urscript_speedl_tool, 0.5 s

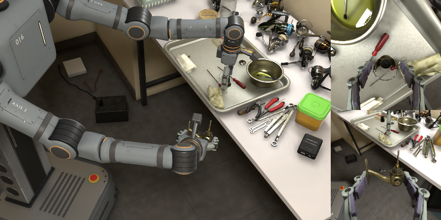R 98 946 778, 26 58 77, 95 0 -32, 80. L 223 1006 1114, 0 100 1, -32 0 -95, 71. Camera 1037, -1 73 69, 100 1 0

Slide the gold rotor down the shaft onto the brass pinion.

speedl(in_tool([0.000, 0.000, 0.000, 0.00, 0.00, 0.00]), a=5) # right
rq_move(77) # right
speedl(in_tool([0.000, 0.000, 0.000, 0.00, 0.00, 0.00]), a=5) # left
rq_move(132) # left
